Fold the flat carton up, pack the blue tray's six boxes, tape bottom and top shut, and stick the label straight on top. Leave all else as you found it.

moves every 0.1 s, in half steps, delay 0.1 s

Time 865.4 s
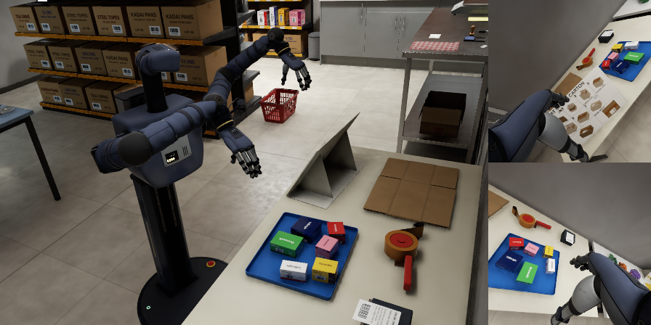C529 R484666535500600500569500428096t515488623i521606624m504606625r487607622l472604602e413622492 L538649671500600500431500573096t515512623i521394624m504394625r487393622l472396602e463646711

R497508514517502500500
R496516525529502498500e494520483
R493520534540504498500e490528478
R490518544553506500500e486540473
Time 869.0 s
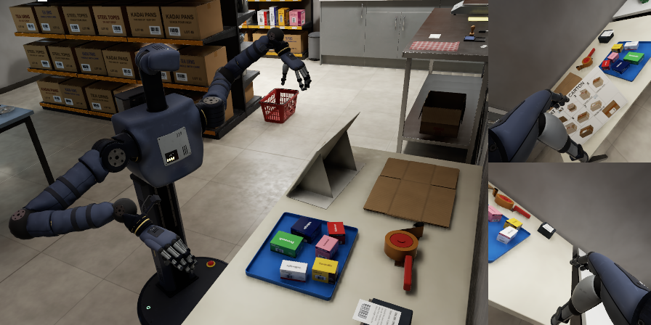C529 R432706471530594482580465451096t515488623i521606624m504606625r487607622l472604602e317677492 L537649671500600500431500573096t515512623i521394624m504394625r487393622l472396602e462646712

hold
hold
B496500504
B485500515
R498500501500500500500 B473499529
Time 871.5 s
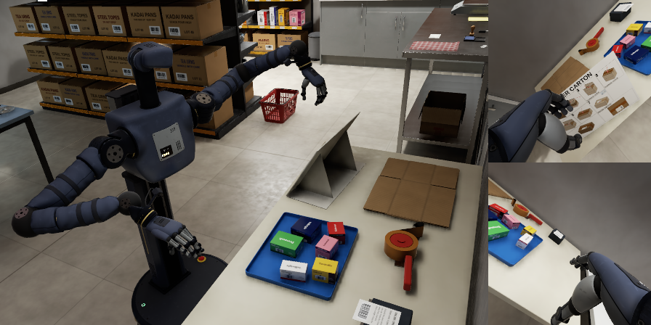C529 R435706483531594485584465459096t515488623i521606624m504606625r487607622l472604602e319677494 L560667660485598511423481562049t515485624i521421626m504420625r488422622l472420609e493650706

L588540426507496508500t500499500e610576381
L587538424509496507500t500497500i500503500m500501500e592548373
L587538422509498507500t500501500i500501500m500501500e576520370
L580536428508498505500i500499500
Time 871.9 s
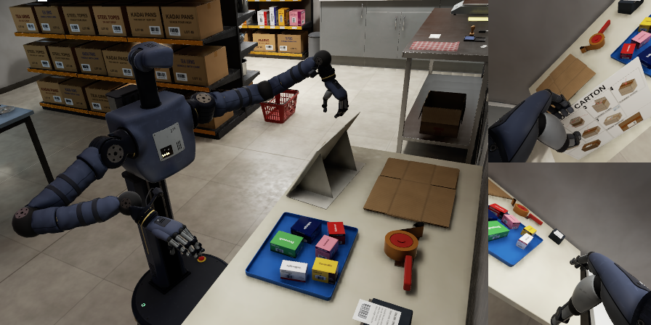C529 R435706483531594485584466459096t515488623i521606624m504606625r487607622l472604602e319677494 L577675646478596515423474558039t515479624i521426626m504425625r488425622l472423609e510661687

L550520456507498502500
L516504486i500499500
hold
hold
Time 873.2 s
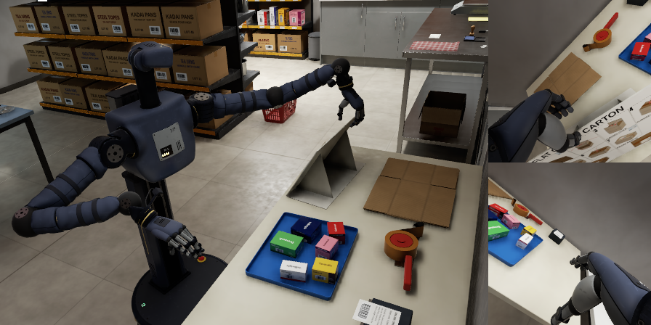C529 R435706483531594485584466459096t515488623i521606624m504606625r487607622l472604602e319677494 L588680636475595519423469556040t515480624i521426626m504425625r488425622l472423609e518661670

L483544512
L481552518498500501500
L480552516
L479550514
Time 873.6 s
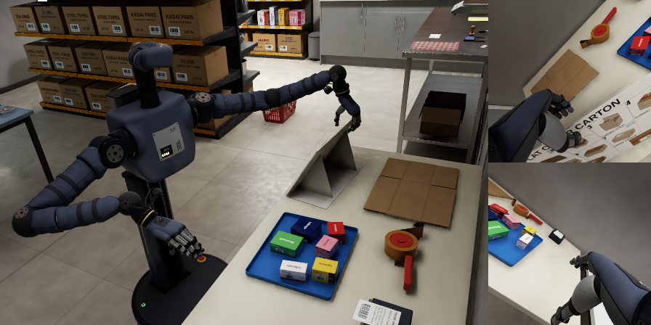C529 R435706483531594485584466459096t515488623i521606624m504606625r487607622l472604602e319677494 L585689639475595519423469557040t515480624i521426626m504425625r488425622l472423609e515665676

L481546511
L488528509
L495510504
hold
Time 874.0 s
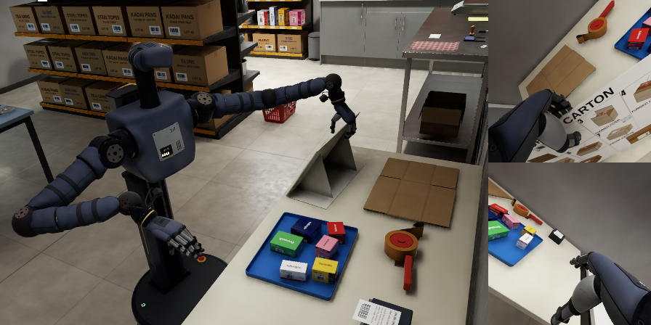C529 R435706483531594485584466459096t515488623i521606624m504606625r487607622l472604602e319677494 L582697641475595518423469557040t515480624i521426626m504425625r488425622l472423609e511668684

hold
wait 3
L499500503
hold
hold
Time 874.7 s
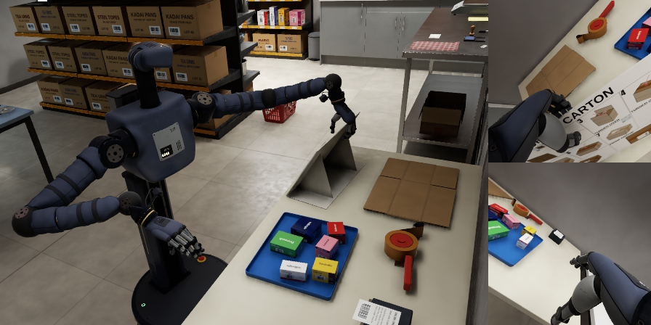C529 R435706483531594485584466459096t515488623i521606624m504606625r487607622l472604602e319677494 L581697641475595518423469557040t515480624i521426626m504425625r488425622l472423609e511668684

hold
Lt500496500i500506500m500505500r500505500l500505500
hold
Lt500496500i500506500m500505500r500505500l500505500
Lt500497500i500506500m500505500r500505500l500505500
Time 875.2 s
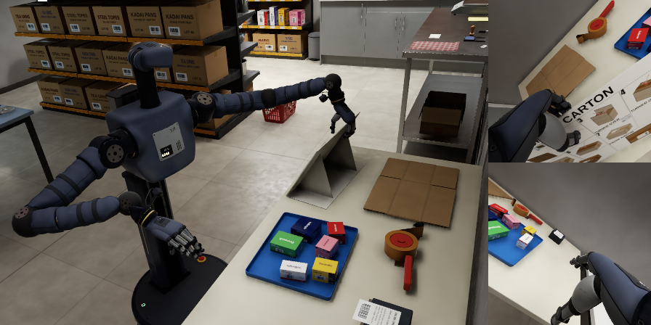C529 R435706483531594485584466459096t515488623i521606624m504606625r487607622l472604602e319677494 L581697641475595518423469557032t515477624i521431626m504430625r488429622l472428609e510668684

Lt500497500i500506500m500505500r500505500l500505500
Lt500497500i500506500m500505500r500505500l500505500
Lt500496500i500506500m500505500r500505500l500505500
Lt500496500i500506500m500505500r500505500l500505500
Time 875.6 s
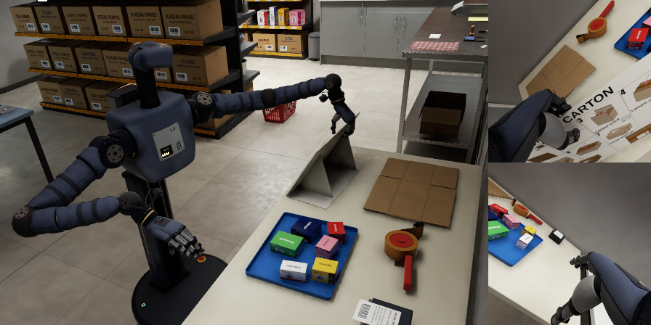C529 R435706483531594485584466459096t515488623i521606624m504606625r487607622l472604602e319677494 L581697641475595518423469557023t515474624i521437626m504435625r488435622l472433609e511668684

Lt499496500i500506500m500505500r500505500l500505500
Lt499496500i500506500m500505500r500505500l500505500
Lt500496500i500506500m500505500r500505500l500505500
Lt500496500i500505499m500505500r500505500l500505500
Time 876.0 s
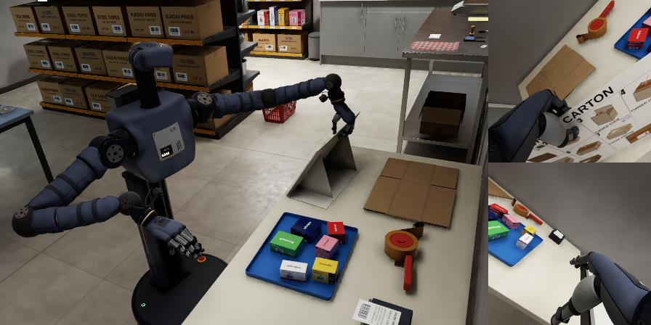C529 R435706483531594485584466459096t515488623i521606624m504606625r487607622l472604602e319677494 L581697641475595518423469557010t515469624i521446626m504442625r488442622l472440609e511668684

Lt500495500m500505500r500506500l500505500
Lt500495500m500505500r500505500l500504500
Lt500495500
Lt501488496i499507497m500503498r500505500l501505500
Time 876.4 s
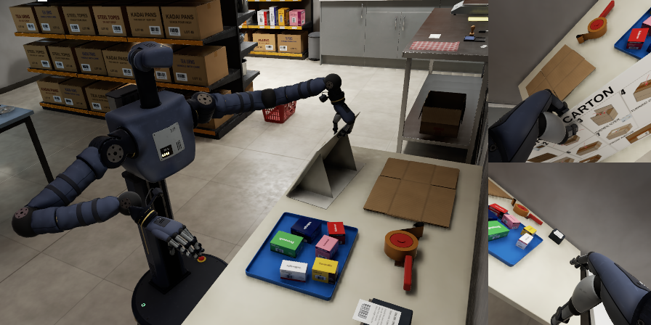C529 R435706483531594485584466459096t515488623i521606624m504606625r487607622l472604602e319677494 L581697641475595518423469557001t515465625i521449625m504448626r487448622l472446609e511668684

Lt503474489i499514494m500506496r501505498l501502499
Lt505465481i498520490m501509494r501507497l501503499
Lm501508495r501507497l501503499
Lt504465481i496520490m501509495r501506497l501502499
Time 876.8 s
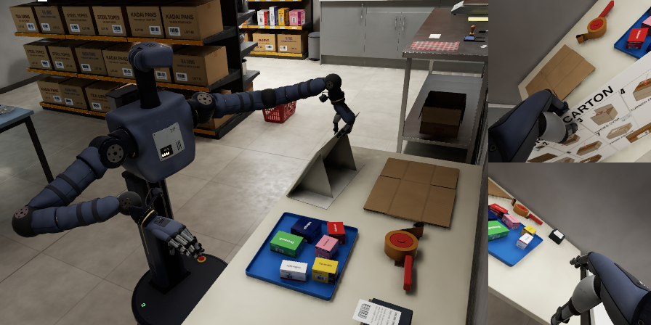C529 R435706483531594485584466459096t515488623i521606624m504606625r487607622l472604602e319677494 L581697641475595518424469557000t515462624i523450625m504450625r487450622l472447609e511668684

Lr502507497l501503499
Lt504466482i497521489
hold
L495490504
L483472512
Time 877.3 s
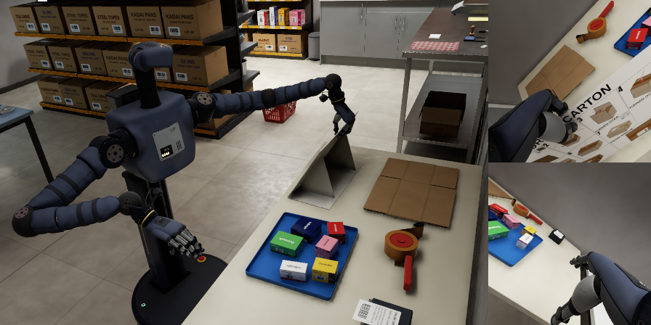C529 R435706483531594485584466459096t515488623i521606624m504606625r487607622l472604602e319677494 L581697641475595518424469557000t516462624i522450625m505450624r488450622l472449609e511668684

L478454516
L479438514
L484428510
L489422506m500507496r500504498
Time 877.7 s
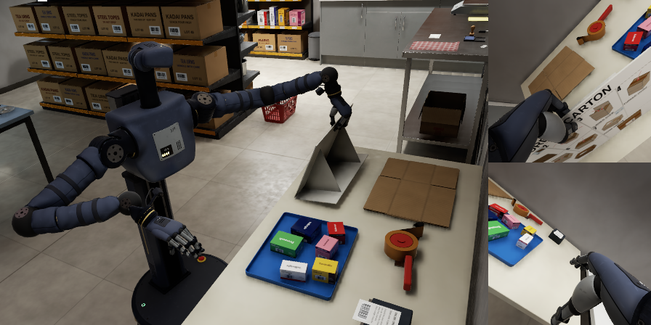C529 R435706483531594485584466459096t515488623i521606624m504606625r487607622l472604602e319677494 L577687644476595518423470557000t516462624i522450625m505451624r488453621l473450609e510664687

L491422505
L491420505
L492436503
L496468501
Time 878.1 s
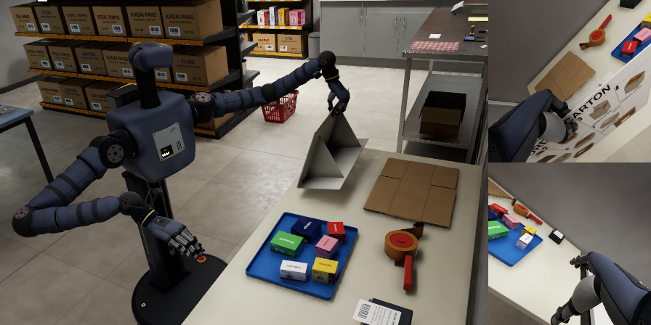C529 R435706483531594485584466459096t515488623i521606624m504606625r487607622l472604602e319677494 L576670645476595518423470557000t516462624i522450625m505451624r488453621l473450609e513660681

hold
Li497522489m500506497
hold
hold
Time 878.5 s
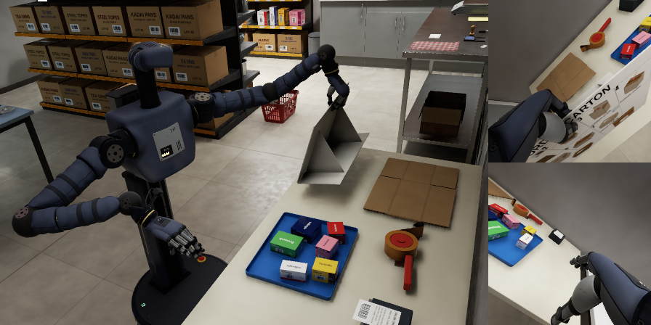C529 R435706483531594485584466459096t515488623i521606624m504606625r487607622l472604602e319677494 L576668645475595518423469557000t516462624i521450625m504451624r488453621l473450609e513660681

hold
L497498497
hold
hold
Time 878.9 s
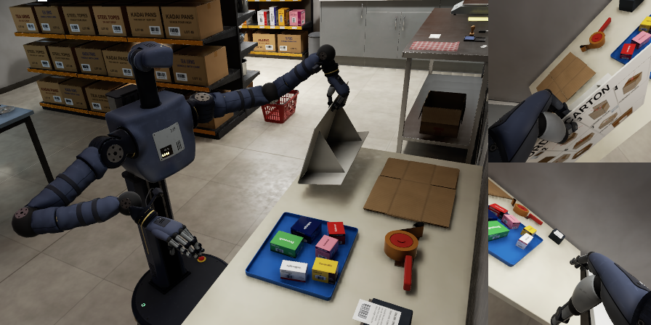C529 R435706483531594485584466459096t515488623i521606624m504606625r487607622l472604602e319677494 L575668645475595518423469557000t516462624i521450626m504451624r488453621l473450609e513660681

hold
L500464500
L500434500
L497448499
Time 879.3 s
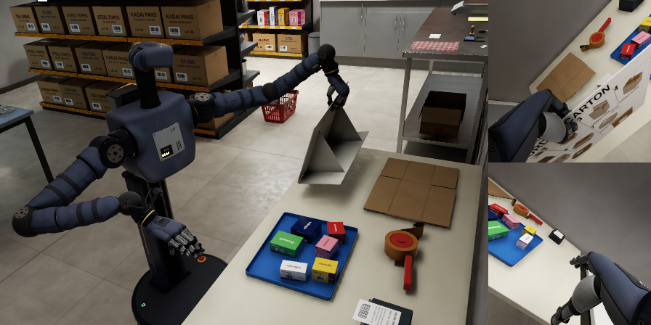C529 R435706483531594485584466459096t515488623i521606624m504606625r487607622l472604602e319677494 L575666645475595518423469557000t516462624i521450626m504451624r488453621l473450609e514659680

L497480499t502465481i498523488m501505498
hold
hold
hold
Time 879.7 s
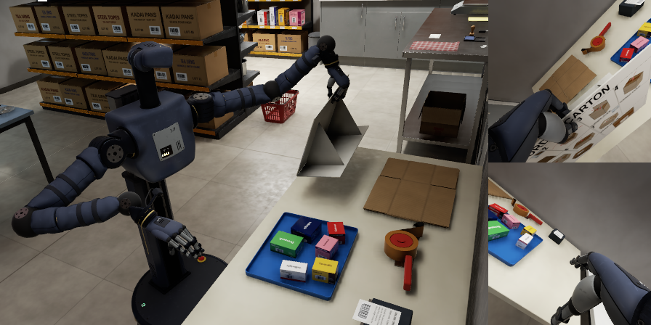C529 R435706483531594485584466459096t515488623i521606624m504606625r487607622l472604602e319677494 L575660645475595518423469557000t515462624i521450626m505451625r488453621l473450609e515656676

hold
B500500498
L497498499 B502500491
B505500482
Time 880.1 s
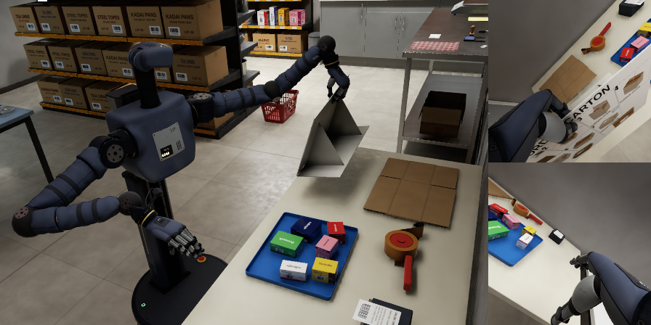C529 R435706483531594485584466458096t515488623i521606624m504606625r487607622l472604602e319677494 L575660645475595518424469557000t515462624i521450626m505451625r488453621l473450609e515656676

B507500473
R499502496 L500498494503500501500 B509500465
B512500456
R497500499 L499496496 B514499449
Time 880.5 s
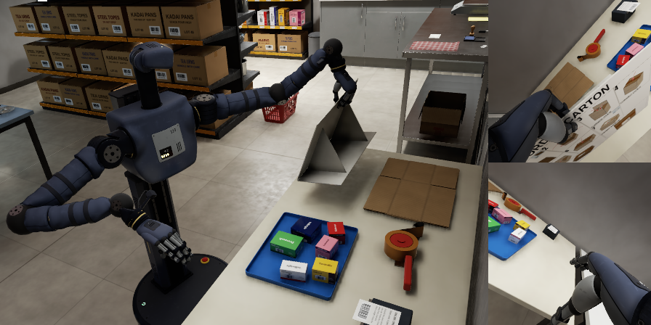C529 R424706477529594482580466450096t515488623i521606624m504606625r487607622l472604602e308676500 L580660624477595521430469564000t515462624i521450626m505451625r488453621l473450609e525656657

B515499443
L499498496 B517499437
R497500499 B518499431
B519499426
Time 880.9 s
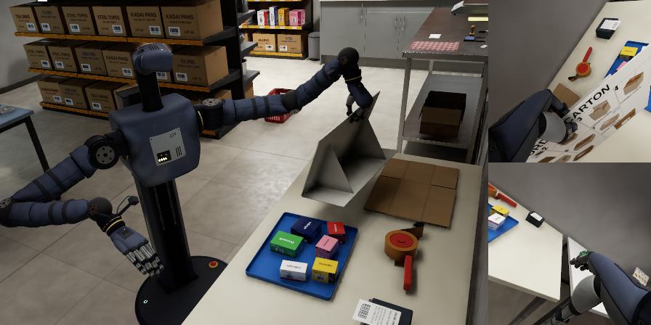C529 R403706467525594477569466436096t515488623i521606624m504606625r487607622l472604602e293676513 L584660583481595525443469576000t515462624i521450626m505451625r488453621l473450609e536656624

L497498497 B520499423
R496500501 B521498421
B521498419
B520498420
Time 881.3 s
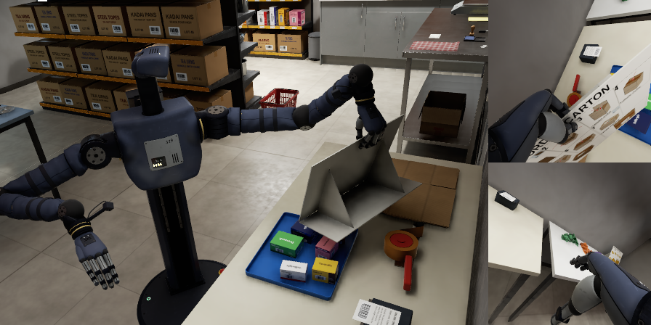C529 R374706462519594471552466422096t515488623i521606624m504606625r487607622l472604602e277675532 L577660530488595529462469587000t515462624i521450626m505451625r488453621l473450609e541656581

B520498422
B519498424
Li498524488m500505498r501502499 B519498427
B517498432
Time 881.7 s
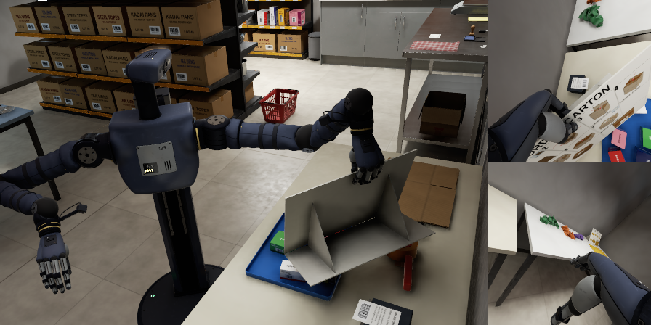C529 R345706463512594468532466412096t515488623i521606624m504606625r487607622l472604602e267675554 L558660482495595531484468594000t515462624i521450626m505451625r488453621l473450609e535656541

B516499438
L501496504 B514499444
R501498502 B512499450
B510499458
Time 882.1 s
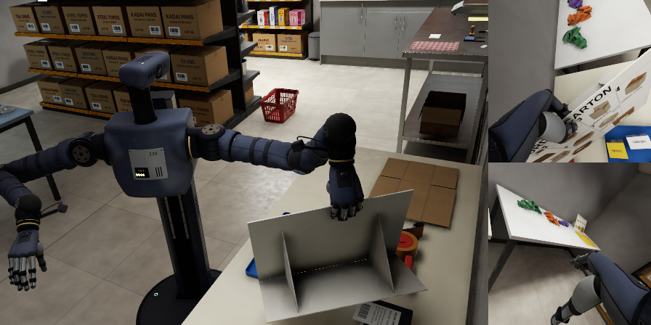C529 R325706467507594466517466408096t515488623i521606624m504606625r487607622l472604602e264675567 L539660451500595532499468595000t515462624i521450626m505450625r488452621l473450609e528656518

B508499467
R500500500 L501498504 B506499475
R503500501 B503499485
R503498501 L504498505
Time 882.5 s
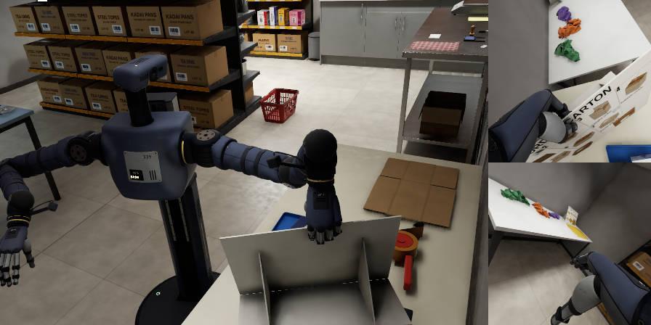C529 R313706472503594466507466406096t515488623i521606624m504606625r487607622l472604602e263676578 L524660434504595531509468594000t515462624i521450626m505450625r488452621l473450609e520656501

R503498501
hold
hold
hold
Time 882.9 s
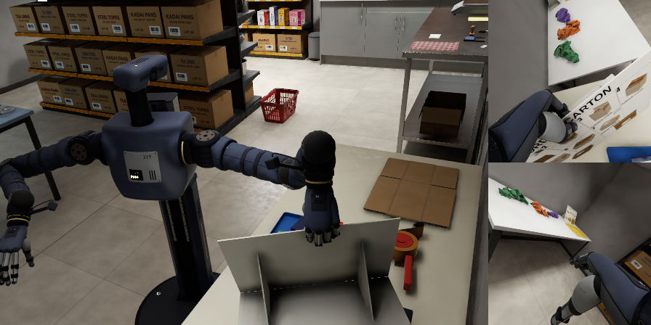C529 R313706472503594466507466406096t515488623i521606624m504606625r487607622l472604602e263677578 L524660434503595531510469594000t515462624i521450626m505451625r488452621l473450609e520656501

hold
hold
hold
hold
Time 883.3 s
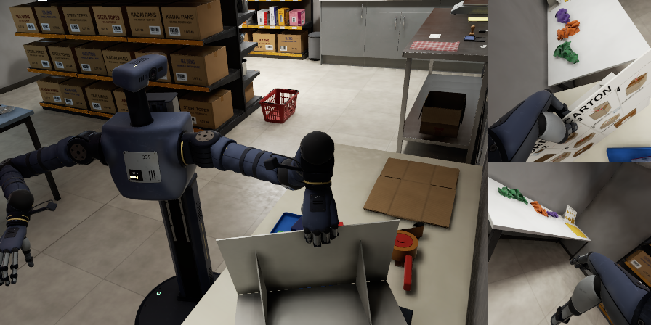C529 R313706472503594466507466406096t515488623i521606624m504606625r487607622l472604602e263677578 L523660434504595531510469594000t515462624i521450626m505450625r488452621l473450609e520656501

hold
L463498503500514500500e503500503 B500500500
L427498503500526500500e506498506
Re500500500 L408496504500530500500e504490505
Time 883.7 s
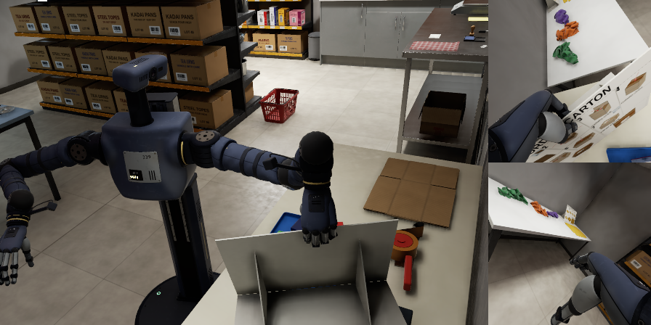C529 R313706472502594466507466406096t515488623i521606624m504606625r487607622l472604602e263677578 L518660434506595531516469594000t515462624i521450626m505451625r488452621l473450609e520656501

Re500500500 L401496504500528500500e501484504
L398500505501526502500e497486499
L402506506501526502500e492498490
L418532504501524502500e495516491
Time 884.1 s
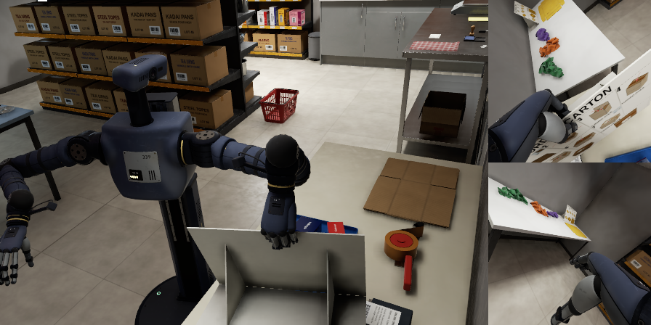C529 R312706472503594466507466406096t515488623i521606624m504606625r487607622l472604602e263677578 L500660434512595529533469589000t515462624i521450626m505450625r488452622l473450609e520654501

L437560502501520502500
L462580501501514502500
L484586502501510502500
L494574502
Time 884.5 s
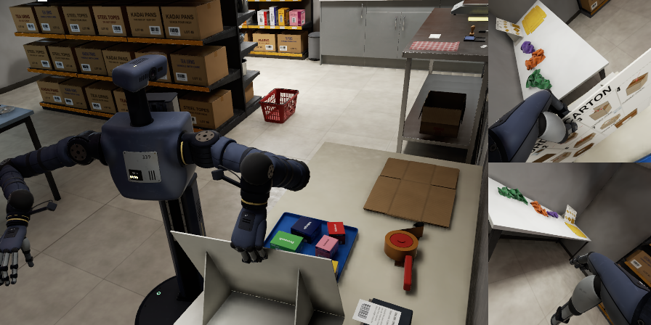C529 R312706472503594466507466406096t515488623i521606624m504606625r487607622l472604602e263677578 L486674434516595527547469583000t515462624i521450626m505450625r488452622l473450609e521660503

L498554501
L498542501
L498536501
L500520500
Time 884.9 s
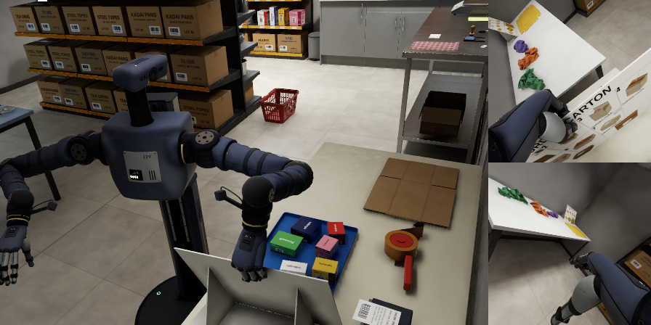C529 R313706472503594466507466406096t515488623i521606624m504606625r487607622l472604602e263677578 L486686435515595527548469582000t515462624i521450626m505450625r488452622l473450609e523662506

hold
L501498502
hold
L497500499t502465482i498524487m500504498r500502499
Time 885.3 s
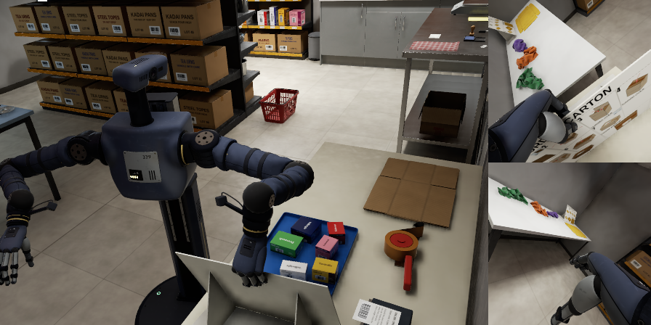C529 R313706472503594466507466406096t515488623i521606624m504606625r487607622l472604602e263677578 L486688435515595527548469582000t515462624i521450626m505450625r488452622l473450609e524662507

L495506487
L491514476
L490518472
L490518472
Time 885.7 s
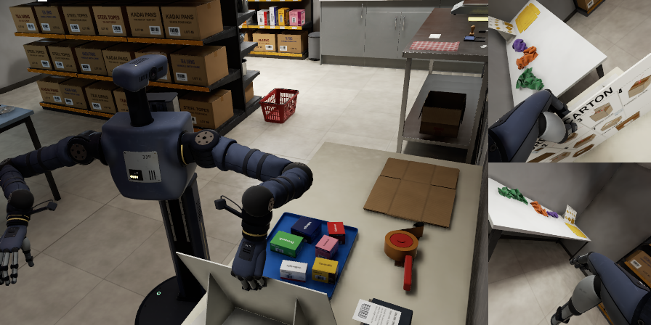C529 R313706472503594466507466406096t515488623i521606624m504606625r487607622l472604602e263677578 L485690431515595527548469582000t515462624i521451625m504450625r487451622l473450609e521664504

L493516475
L494516477
L492516477497500499500r501505498
L493516479
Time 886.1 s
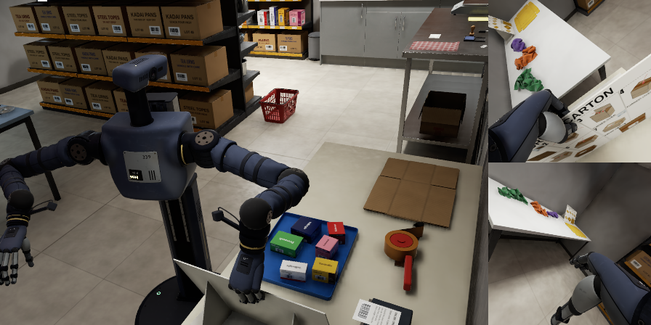C529 R313706472503594466507466406096t515488623i521606624m504606625r487607622l472604602e263677578 L483694426515595527548469582000t514462624i521451625m504450625r487450622l472450609e518666500

L496510489
hold
hold
L501502502t502473488i498518491m500503498r501504498
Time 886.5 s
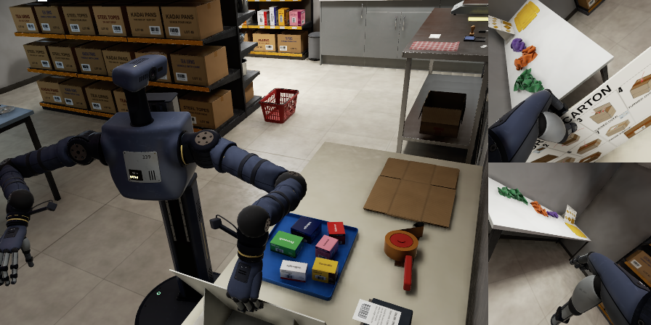C529 R312706472503594466507466406096t515488623i521606624m504606625r487607622l472604602e263677578 L482696423516595527548469582000t514462624i521451625m504450625r487451622l472449609e517666499

Lt500490497i500506498m500501500r500501499l500501500
Lt500501500i500499500m500499500r500499500l500499500
Lt500502500i499498500m500498500r500498500l500498500
Lt500503500i499497500m500497500r500497500l500497500
